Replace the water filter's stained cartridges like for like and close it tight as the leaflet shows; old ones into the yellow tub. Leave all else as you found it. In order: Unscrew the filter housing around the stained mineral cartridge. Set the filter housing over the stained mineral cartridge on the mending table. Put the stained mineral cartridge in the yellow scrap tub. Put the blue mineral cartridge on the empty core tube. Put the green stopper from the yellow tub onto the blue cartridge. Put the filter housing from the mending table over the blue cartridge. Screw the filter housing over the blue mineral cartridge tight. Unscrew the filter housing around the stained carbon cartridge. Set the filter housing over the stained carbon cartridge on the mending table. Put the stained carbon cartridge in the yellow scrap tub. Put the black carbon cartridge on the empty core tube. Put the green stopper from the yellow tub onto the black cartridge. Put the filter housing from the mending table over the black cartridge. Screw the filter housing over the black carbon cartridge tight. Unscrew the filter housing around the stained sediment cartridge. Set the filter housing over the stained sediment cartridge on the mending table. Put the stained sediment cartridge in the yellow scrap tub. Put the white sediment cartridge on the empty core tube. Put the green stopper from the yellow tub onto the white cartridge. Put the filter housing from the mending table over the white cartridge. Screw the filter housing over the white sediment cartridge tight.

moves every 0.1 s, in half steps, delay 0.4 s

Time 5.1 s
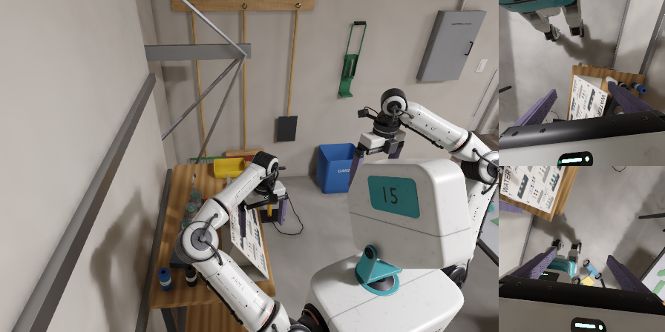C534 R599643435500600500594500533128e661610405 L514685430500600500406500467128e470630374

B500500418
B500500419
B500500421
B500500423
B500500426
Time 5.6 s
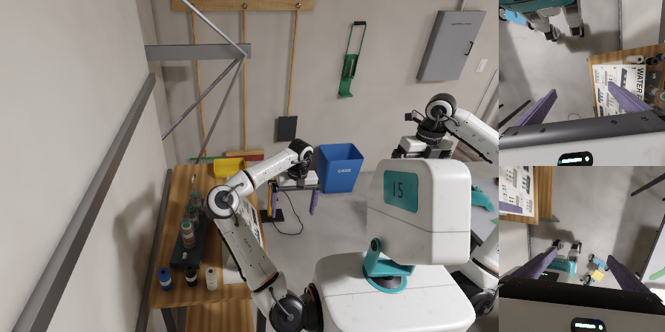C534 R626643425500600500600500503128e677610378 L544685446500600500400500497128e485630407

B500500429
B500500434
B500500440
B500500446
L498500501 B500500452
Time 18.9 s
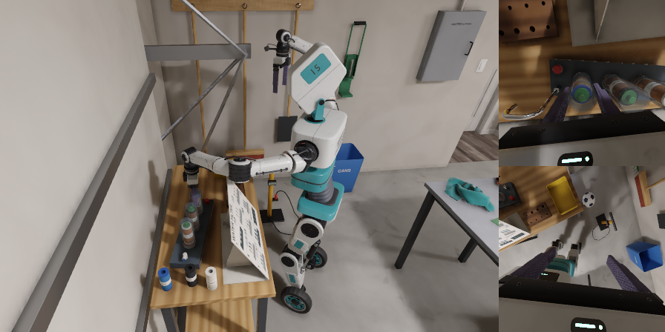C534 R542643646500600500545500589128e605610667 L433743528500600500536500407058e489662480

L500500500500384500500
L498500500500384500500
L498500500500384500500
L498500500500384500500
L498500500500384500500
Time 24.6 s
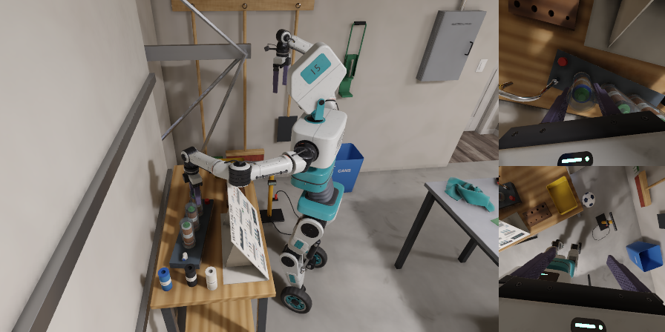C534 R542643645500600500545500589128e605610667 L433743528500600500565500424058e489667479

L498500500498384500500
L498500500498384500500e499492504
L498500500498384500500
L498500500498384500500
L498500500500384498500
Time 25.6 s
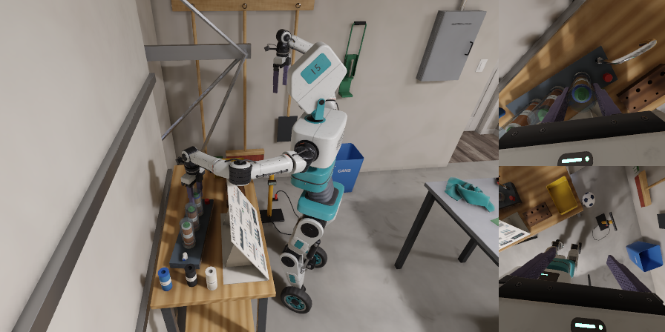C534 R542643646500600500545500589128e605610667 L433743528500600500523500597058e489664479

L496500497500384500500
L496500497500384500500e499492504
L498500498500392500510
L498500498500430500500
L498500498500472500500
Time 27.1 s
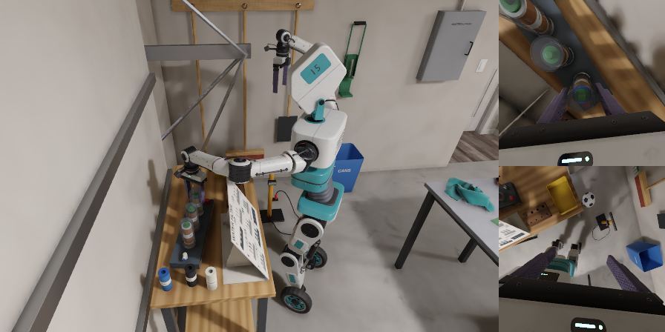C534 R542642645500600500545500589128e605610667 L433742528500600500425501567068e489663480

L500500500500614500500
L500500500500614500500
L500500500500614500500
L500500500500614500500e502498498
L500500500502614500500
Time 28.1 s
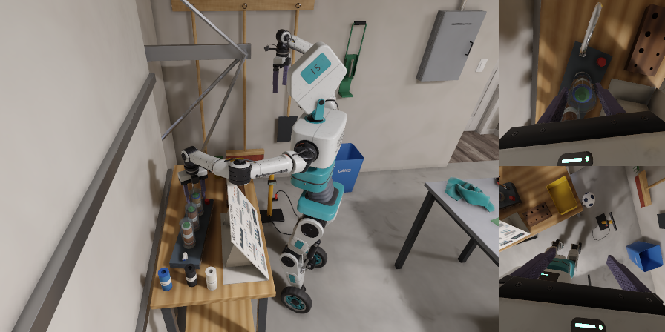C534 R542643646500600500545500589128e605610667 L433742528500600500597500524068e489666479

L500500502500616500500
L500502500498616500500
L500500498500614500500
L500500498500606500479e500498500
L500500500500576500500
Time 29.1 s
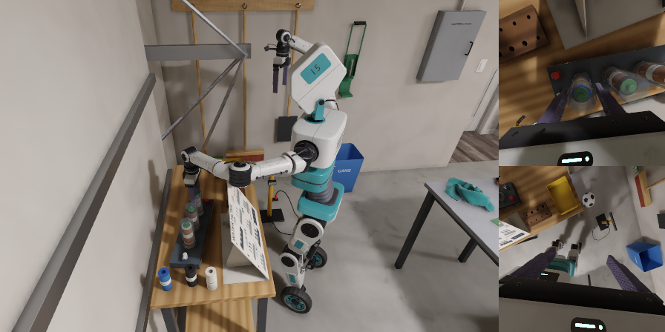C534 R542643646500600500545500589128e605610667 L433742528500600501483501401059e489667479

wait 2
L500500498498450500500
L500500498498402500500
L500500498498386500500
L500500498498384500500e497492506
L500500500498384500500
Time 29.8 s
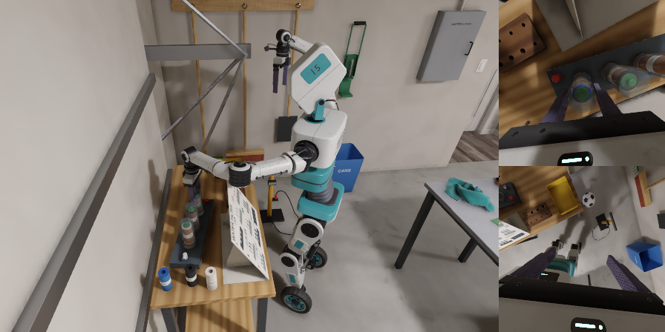C534 R542643646500600500545500589128e605610667 L433742528500600501484501401059e489667478

L500500500500384498500
L500500500500384498500
L500500500500384498500e497490506
L500500500500384498500
L498500500500384498500
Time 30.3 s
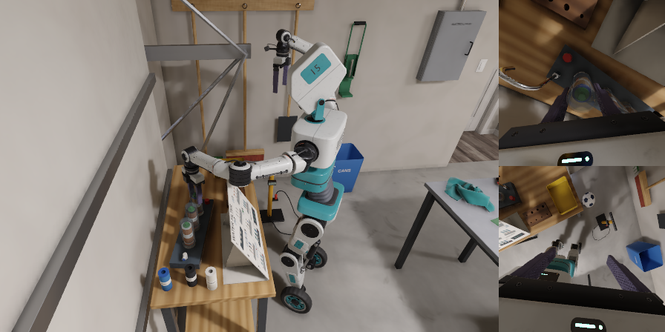C534 R542643646500600500545500589128e605611667 L433742528499600500580501440059e489666479

L498500500500384498500
L498500500500384500500
L498500500500384500500
L498500500500384500500e499492504
L498500500500384500500
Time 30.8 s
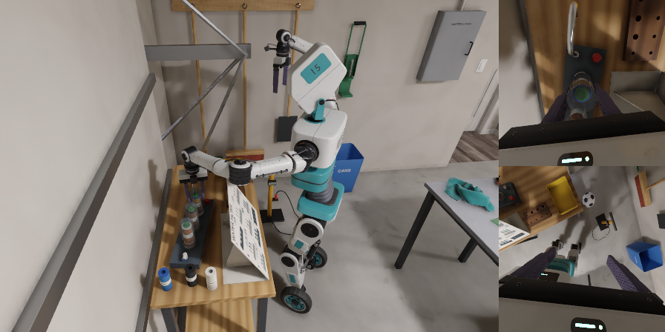C534 R542643646500600500545500589128e605610667 L433742528500600500590500544059e489665479

L498500500500384500500
L496500499500384500500
L496500499500384500500e499490504
L496500499500384500500
L496500497500384500500
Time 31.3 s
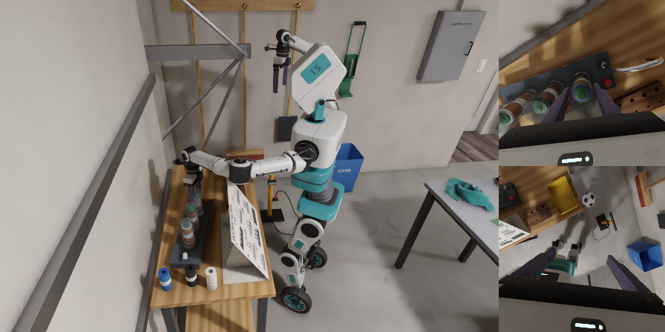C534 R542643646500600500545500589128e605611667 L433742528500600500502500600059e489664479

L496500497500384500500
L498500498500390500510
L498500498500428500500
L498500498500472500500
L498500500500494500500
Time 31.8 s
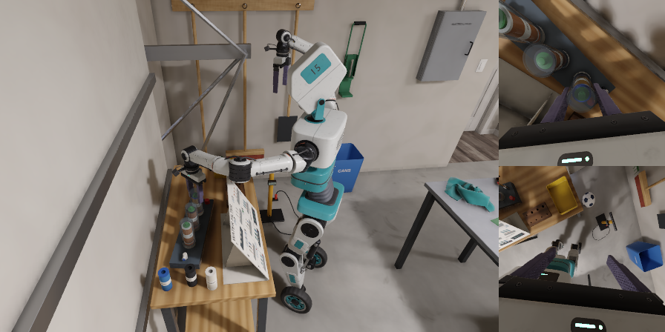C534 R542643646500600500545500589128e605610667 L433742528500600500412500547059e489663480

L500500500500506500500
L500500502500548500500e500496502
L500500500500592500500
L500500500500612500500
L500500500500614500500
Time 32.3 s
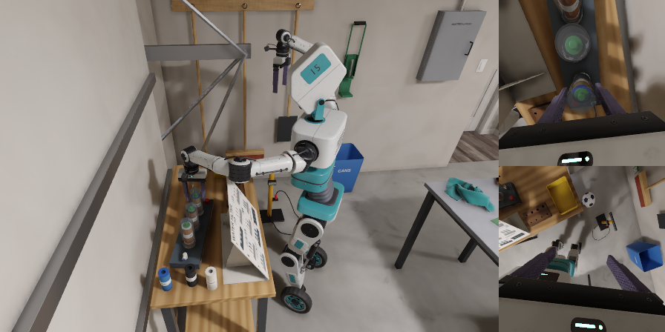C534 R542643645500600500545500589128e605610667 L433742528500600500400500505069e489662480

L500500500500614500500
L500500500500614500500e502498498
L500500500502614500500
L500498500500616500500
L500502498500614500500
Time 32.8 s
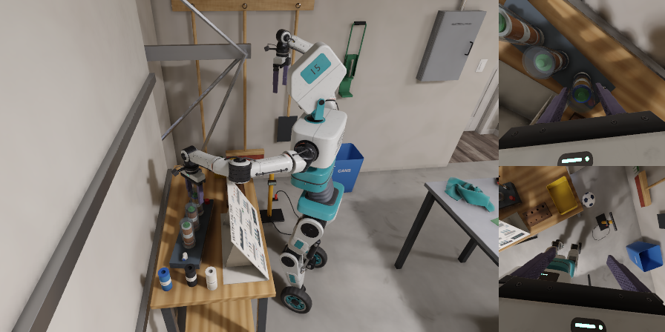C534 R542643645500600500545500589128e605610667 L433742528500600500441500581069e489664480

L500500502500614500500
L500500500500614500500e500500500
L500500500500614500500
L500500500500614500500
L500500500500614498500
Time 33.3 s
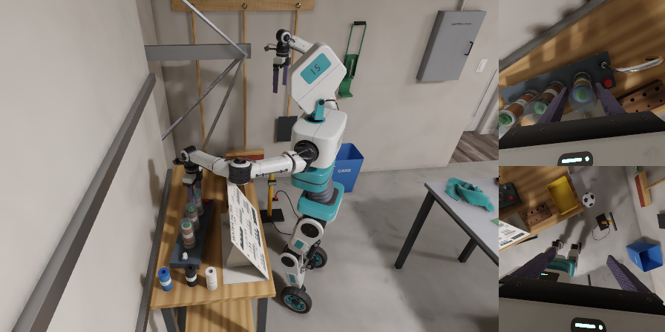C534 R542643646500600500545500589128e605610667 L433742528500600500545500590069e489665479

L500500500500614498500
L500500500500614500500e500498500
L500500500500614500500
L500500500500614500500
L500502500500614500500
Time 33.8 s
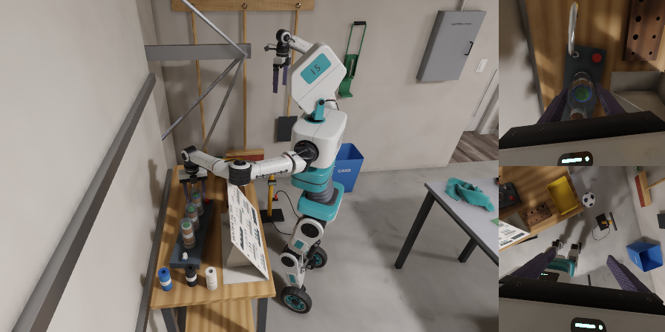C534 R542643645500600500545500589128e605610667 L433742528500600500600500502069e489666479

L500500500500614500500
L500500498500614500500e500498500
L500500500500608500479
L500498502500576500500
L500500500500540498500
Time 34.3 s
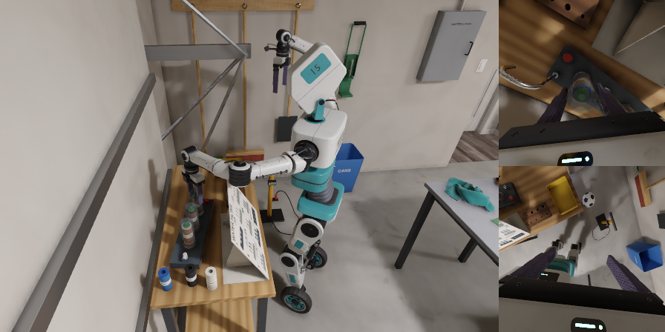C534 R542643646500600500545500589128e605610667 L433742528500600500548500413069e489667479

L500500500500516500500
L500500500
hold
hold
hold
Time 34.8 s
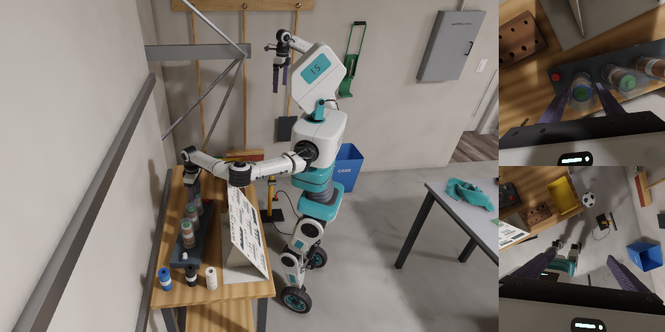C534 R542643646500600500545500589128e605610667 L433742528500600501480501402061e489667479

hold
L500500498500452500500
L500500498498402500500
L500500498498384500500e502492500
L500500498498384500500
L500500500498384500500
L500500500498384500500
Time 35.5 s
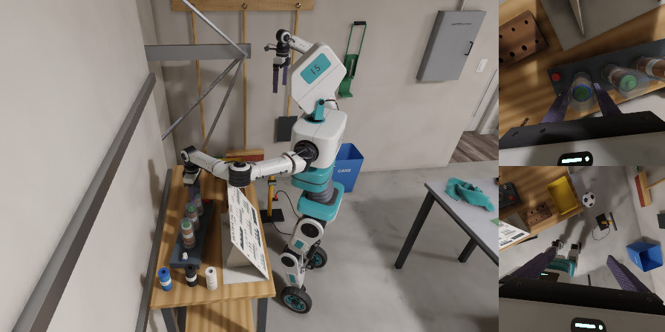C534 R542643646500600500545500589128e605610667 L433742528500600500505500400059e489667479

L500500500498384500500
L500500500498382500500e499490504
L500500500498382500500
L498500500498384500500
L498500500500384498500
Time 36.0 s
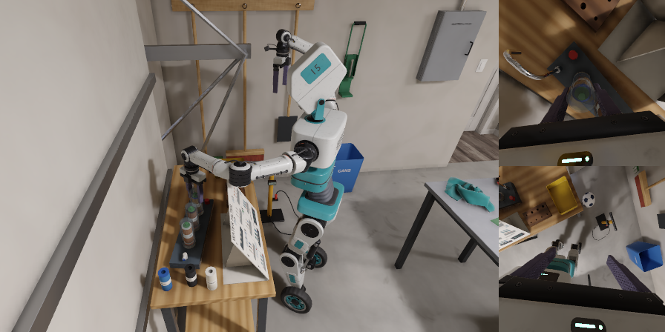C534 R542643645500600500545500589128e605610667 L433742528500600500591501459059e489666478

L498500500500384498500e497492506
L498500500500384498500
L498500500500382498500
L496500499500382498500
L496500499500384498500
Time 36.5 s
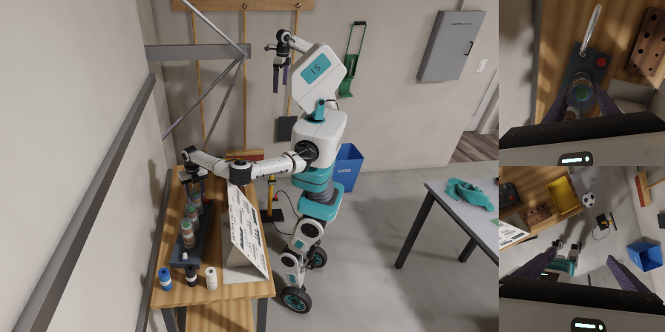C534 R542642646500600500545500589128e605610667 L433741528499600500577500563059e489664479

L496500499500384500500e499492504
L496500499500382500500
L496498499500382500500
L496496497500384500500
L496494497500384500500e502488502
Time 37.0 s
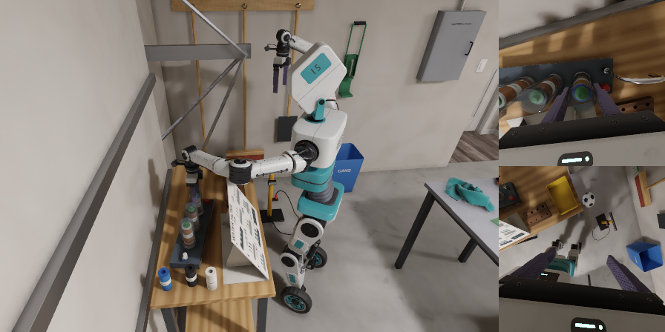C534 R542643646500600500545500589128e605610667 L433741528500600500478500598059e489663479

L496494497500390500500
L498494498500432500500
L500498500500478500500
hold
L500500500500500500500
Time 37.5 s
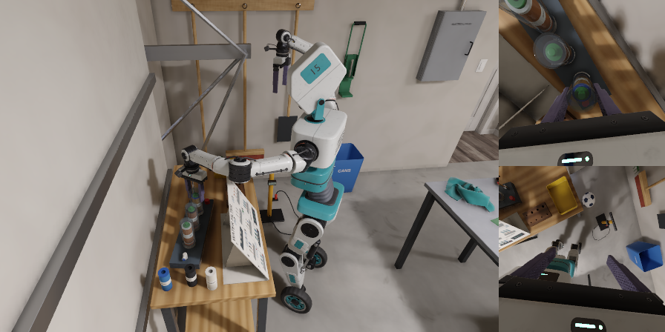C534 R542643646500600500545500589128e605610667 L433741528500600500403500525059e489662480

hold
L500496500
L500472500
L500444502
L500418500
L500402500
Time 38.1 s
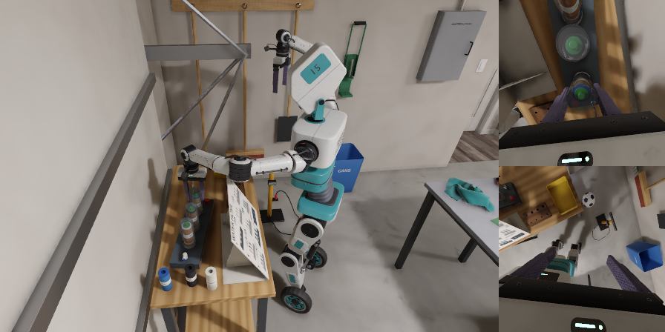C534 R542643645500600500545500589128e605610667 L433740528500600500400500505059e489661480

L500394502
L502394502e504458517
L505396509e503454523
L509402523
L520434557
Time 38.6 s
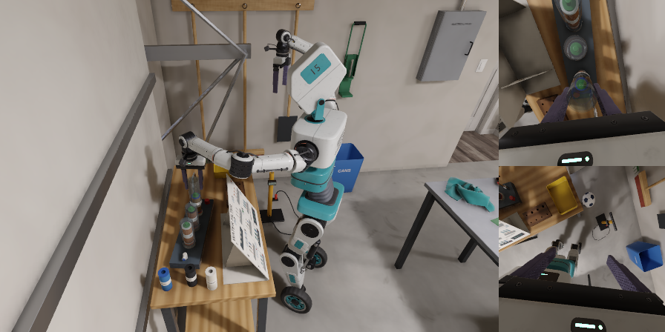C534 R542643645500600500545500589128e605610667 L433718528500600501400500505059e491655480

L532472587
L537516598
L536550592
L531580579
L527594568
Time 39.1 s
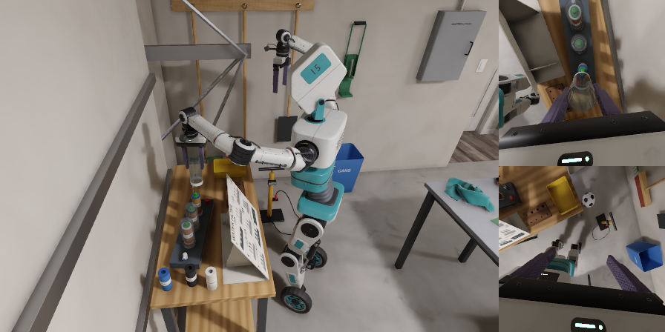C534 R542643645500600500545500589128e605610667 L437697539500600500400500505059e490645489

L523600564e482522528
L524600562
L524600562
L522598560
L518598545
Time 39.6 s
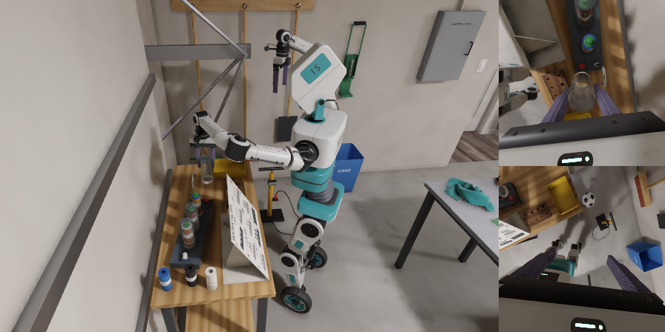C534 R542643645500600500545500589128e605610667 L446718561500600500400500505059e486649497

L510594528
L504578513
L502558502502500500516
L500530500
L500508500
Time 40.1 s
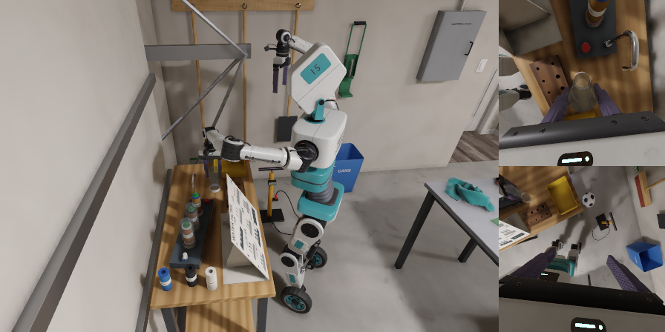C534 R542643646500600500545500589128e605610667 L451745574500600500400500505059e480659508

hold
hold
hold
L500472500
L500440500
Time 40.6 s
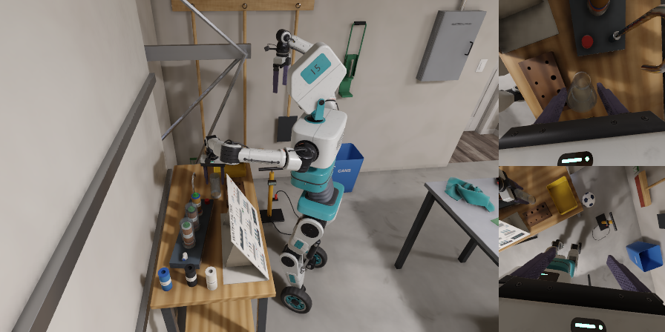C534 R542643646500600500545500589128e605610667 L452753575500600500400500505075e479662509

L500414498e511456493
L497400494500500500491
L489396474502500500500
L481404449506500499500
L470424423510500499500
L463446406512500500500
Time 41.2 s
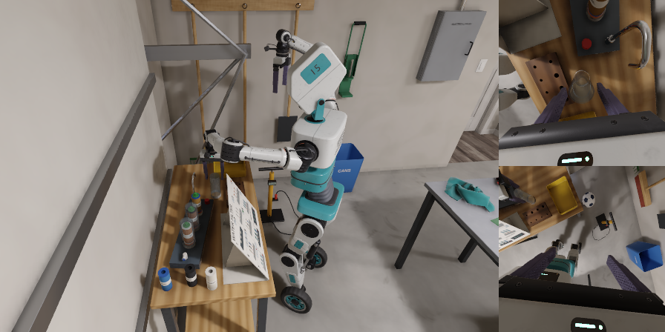C534 R542643646500600500545500589128e605611667 L451739574500600501400500505075e482654506

L458472395512500498500
L456498393512500498500
L458526395512500500500
L463544404512500500500
L472546427508498501500e519524462
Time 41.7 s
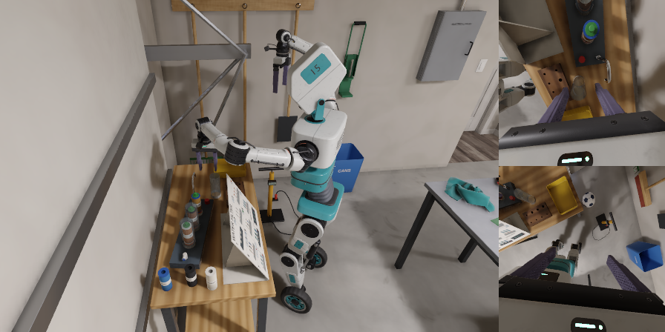C534 R542643645500600500545500589128e605611667 L444718556500600510400500505066e488653486

L480540453504498501500
L489520478502500500500
L499508494
L500500500
hold
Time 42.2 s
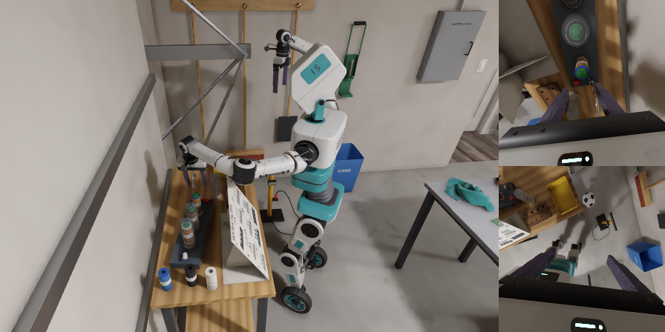C534 R542642645500600500545500589128e605610667 L434726532501598520400500505066e494661473

hold
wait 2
L500516500
L502534502
L502550500
L500558500
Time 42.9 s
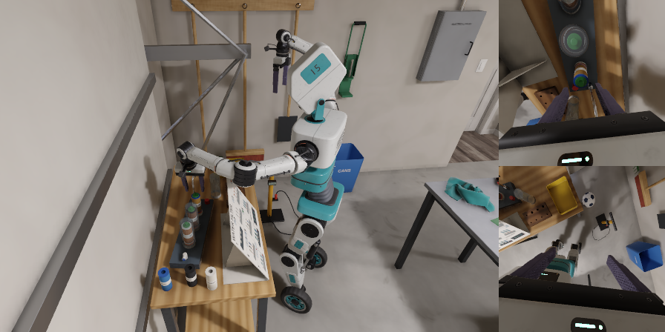C534 R542643646500600500545500589128e605610667 L433728530501598521400500505066e494662473

L500558500
L500550500500500500465
L500536500
L500522500
hold
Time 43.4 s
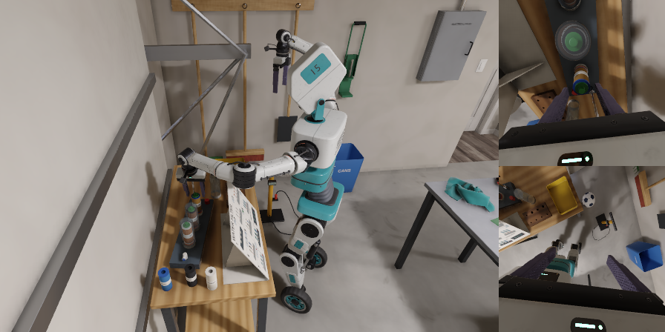C534 R542643646500600500545500589128e605610667 L433740530502598521400501505066e493666473

hold
L500500500
hold
hold
L500474500
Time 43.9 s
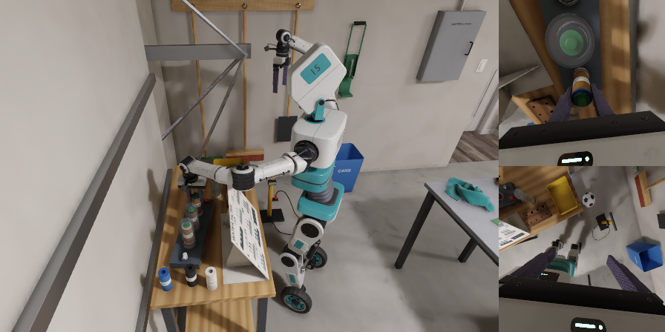C534 R542643646500600500545500589128e605610667 L433747530501598521400500505042e493667473

L500446500
L500424500
L500416500
L500412500500500500500e504472503
L501414504e503466506
L506416515500502500500
L512426530
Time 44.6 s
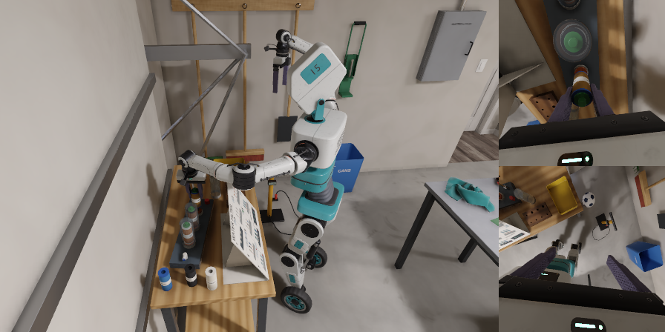C534 R542643646500600500545500589128e605610667 L433734530501598521400500505042e494664473

L526458562500506500500
L538494592500508500500
L543512609500508500500
L547514614500510498500
L547514614500510498500e476482555
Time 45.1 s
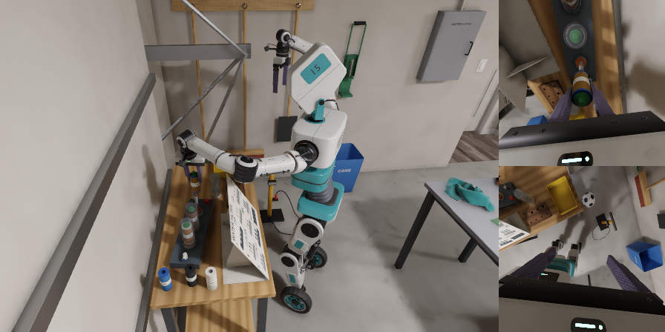C534 R542643645500600500545500589128e605610667 L435713535501598521400500506042e493656476

L547516614502510500500e478482559
L547516614502510500500e477488565
L547516612502508500500e478490574
L545520611502508500500e481490578
L545528609502510500500
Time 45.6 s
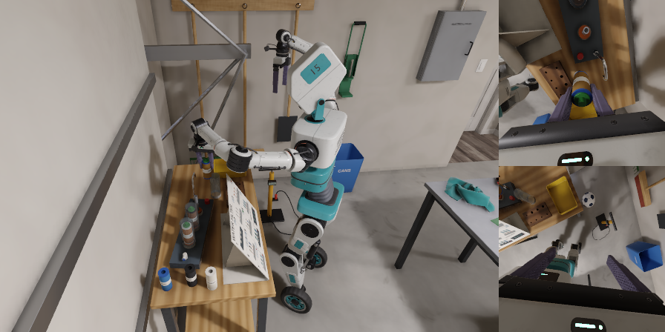C534 R542643646500600500545500589128e605610667 L448716565503598520401500515042e487652491

L543534609502510500500
L542542607500508500500
L542546605500508500500
L542548603502508500500
L542548603502508500500
